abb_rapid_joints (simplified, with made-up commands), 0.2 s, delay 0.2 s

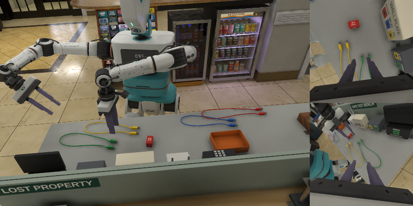R joints 120 68 -122 73 -33 91 -40, 460 -351 168, -4 71 -70, 65 -52 -56, 44. L joints 110 -2 -107 69 115 -82 -22, 481 -53 103, 0 0 -100, 100 4 0, 44. Torso joints 269. Base. Camera 1158 304 762, -79 -18 -59, -19 98 -5
T_ROB_R: MoveAbsJ [120.0,68.1,-122.4,72.6,-33.1,90.6,-40.2], v10, fine, tool0;
T_ROB_R: g_MoveTo 43.6;
T_ROB_L: MoveAbsJ [110.2,-2.1,-106.8,68.5,115.4,-82.3,-21.9], v10, fine, tool0;
T_ROB_L: g_MoveTo 43.7;
Set_torso [268.9];
Set_base [0.0,0.0,0.0];

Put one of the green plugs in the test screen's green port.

T_ROB_R: MoveAbsJ [120.0,68.0,-122.4,72.6,-33.1,90.6,-40.2], v10, fine, tool0;
T_ROB_L: MoveAbsJ [107.4,-2.0,-107.9,69.4,113.2,-79.9,-21.2], v150, fine, tool0;
T_ROB_L: g_MoveTo 31.7;
